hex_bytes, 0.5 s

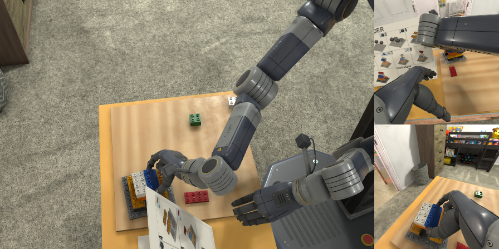R -93 1021 564, -56 82 -13, -26 -2 97, 40, tips 14 9 125, 15 82 125, 6 45 63, -10 43 56, -22 42 51. L 168 984 492, -16 91 39, 92 0 38, 96, tips 15 12 123, 21 -106 124, 4 -106 125, -13 -107 122, -28 -104 102. Base. Camera 1103, 0 81 59, 100 0 0

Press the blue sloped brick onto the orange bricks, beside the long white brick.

7AE80186F800800800BDF8008008008008008008008008008008008008008008008018057FE800800800000800800800800800800800800800800800800800800800800800800
